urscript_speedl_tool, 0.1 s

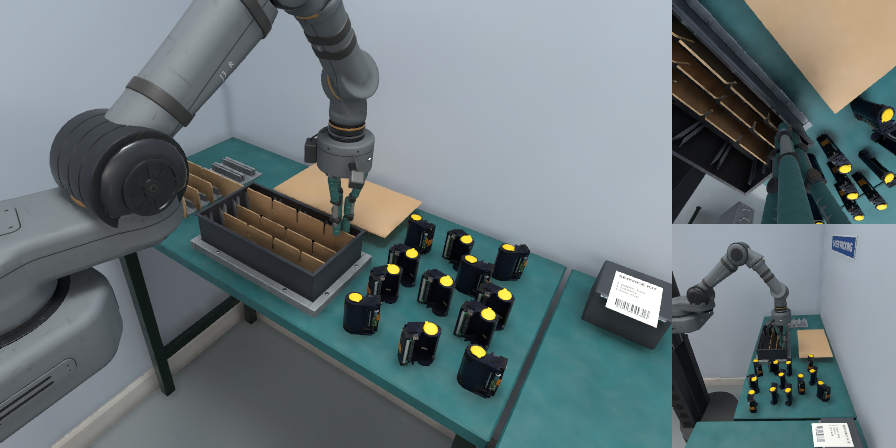R 28 524 724, -1 100 1, 58 0 81, 7. Base. Camera 613, 2 58 81, 100 -4 0

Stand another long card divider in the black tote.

speedl(in_tool([0.000, 0.000, 0.066, 0.00, 0.00, 0.00]), a=5)
rq_move(254)
set_base([0.000, 0.000, 0.00])
